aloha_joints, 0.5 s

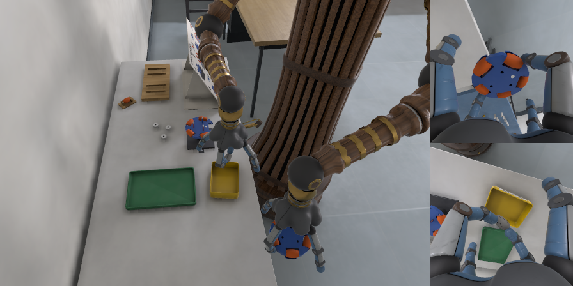R joints 31 41 -79 85 40 -94 39, 661 -75 131, -1 0 -100, 99 14 -1, 29, tips 0 -24 162, 116 0 177, 0 25 162, -116 0 177. L joints 29 65 -96 59 64 -74 13, 821 245 146, 5 11 -99, -92 39 -1, 115, tips 0 68 179, 115 0 177, 1 -67 178, -116 0 177. Torso joints 581. Base. Camera 1271 256 991, -56 -36 -75, -55 83 2
[0.503, 1.135, -1.668, 1.022, 1.110, -1.287, 0.232, 0.59, 0.000, 0.068, 0.179, 0.115, 0.000, 0.177, 0.001, -0.067, 0.178, -0.116, 0.000, 0.177, 0.546, 0.709, -1.377, 1.484, 0.698, -1.633, 0.680, 0.15, 0.000, -0.024, 0.162, 0.116, 0.000, 0.177, 0.000, 0.025, 0.162, -0.116, 0.000, 0.177, 0.581, 0.000, 0.000, 0.000]

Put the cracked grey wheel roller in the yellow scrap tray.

[0.506, 1.136, -1.668, 1.029, 1.109, -1.290, 0.235, 0.51, 0.000, 0.029, 0.168, 0.115, 0.000, 0.177, 0.000, -0.013, 0.158, -0.116, 0.000, 0.177, 0.471, 0.673, -1.315, 1.324, 0.645, -1.523, 0.828, 0.08, 0.000, -0.005, 0.147, 0.116, 0.000, 0.177, 0.000, -0.005, 0.138, -0.116, 0.000, 0.177, 0.581, 0.000, 0.000, 0.000]
